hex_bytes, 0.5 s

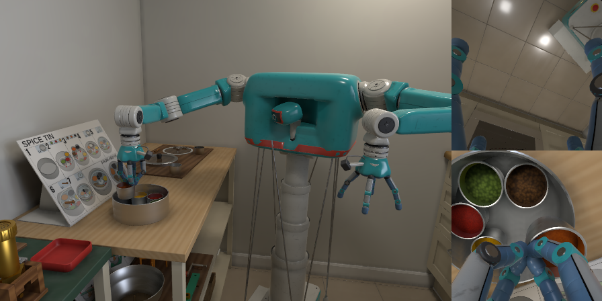R -296 369 971, 0 100 0, -99 0 -13, 1, tips 0 -7 122, 8 0 122, 0 8 122, -7 0 123. L 397 344 803, 0 100 0, -87 0 49, 126, tips 0 73 123, 73 0 123, 0 -73 123, -73 0 123. Base. Camera 492, 1 26 97, 100 -2 0

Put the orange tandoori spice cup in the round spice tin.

7DB8399C17D985A802FFF8008008008008008008007F47F6800800800800800800800800800000800800800800800800800800800800800800800800800
